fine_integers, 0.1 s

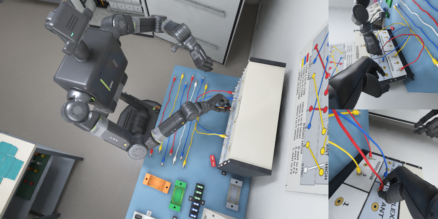R 626 43 185, 90 -3 -44, 4 100 1, 1, tips 14 36 124, 17 59 126, 7 45 63, -10 43 56, -22 42 51. L 490 227 236, 73 23 -64, -31 95 0, 11, tips 15 -28 124, 15 -66 125, 7 -43 74, -10 -40 66, -22 -39 59. Base. Camera 529 -346 1150, -21 29 -93, 95 29 -12
62574,4261,18497,504,20299,-132,103,1394,3570,12432,1723,5852,12563,692,4492,6308,-1009,4318,5622,-2228,4179,5097,49049,22739,23647,-3548,22475,1636,1146,1487,-2783,12385,1527,-6559,12500,655,-4300,7366,-992,-4024,6562,-2171,-3946,5944,0,0,0

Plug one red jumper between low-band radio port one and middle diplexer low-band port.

63028,4056,18615,586,20214,-195,0,1694,6670,10932,2123,2852,11063,686,4488,6361,-1054,4272,5632,-2131,4138,5148,49087,22745,23624,-3547,22483,1636,1108,1487,-2793,12385,1513,-6512,12490,649,-4311,7390,-995,-4014,6559,-2154,-3948,5953,14,0,-1
